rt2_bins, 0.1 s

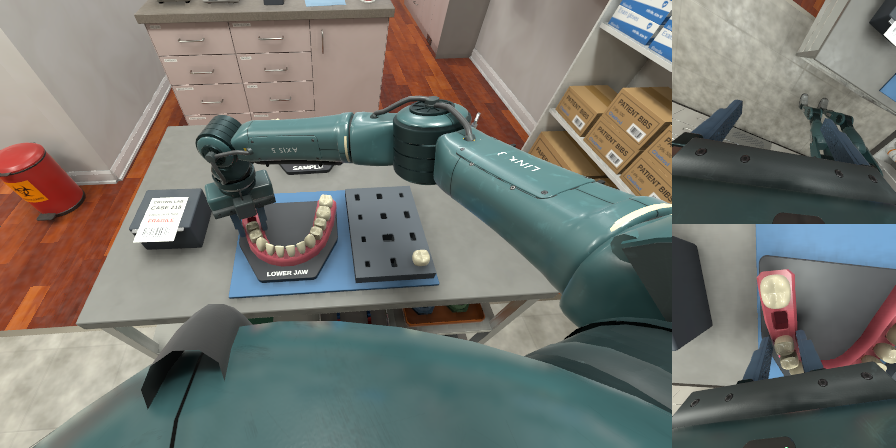R 516 7 914, -1 0 -100, 4 -100 0, 34. L 366 443 1153, 0 0 -100, 0 -100 0, 110. Base. Head -20 52. Camera 100 -25 1407, 58 -21 -79, -34 -94 0

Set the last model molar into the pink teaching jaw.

0 128 128 128 128 128 128 175 128 128 128 128 128 128 0 128 128 128 128 128
